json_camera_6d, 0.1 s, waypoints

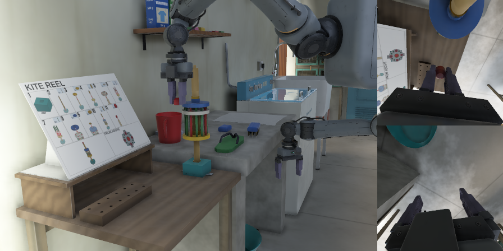R 447 218 1572, 3 98 21, 95 -9 30, 94. L -36 -82 1153, 2 98 20, 90 7 -43, 25. Base. Camera 1147, -3 -98 -21
{"right": {"position": [0.447, 0.218, 1.572], "rotation": [-0.310, -0.188, 0.932, 0.950, -0.092, 0.298], "gripper": 0.094}, "left": {"position": [-0.036, -0.082, 1.153], "rotation": [0.437, -0.192, 0.879, 0.899, 0.070, -0.432], "gripper": 0.025}, "base": [0.000, 0.000, 0.000]}

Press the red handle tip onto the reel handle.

{"right": {"position": [0.447, 0.217, 1.571], "rotation": [-0.310, -0.188, 0.932, 0.950, -0.091, 0.298], "gripper": 0.094}, "left": {"position": [-0.023, -0.134, 1.161], "rotation": [0.445, -0.195, 0.874, 0.895, 0.067, -0.441], "gripper": 0.000}, "base": [0.000, 0.000, 0.000]}
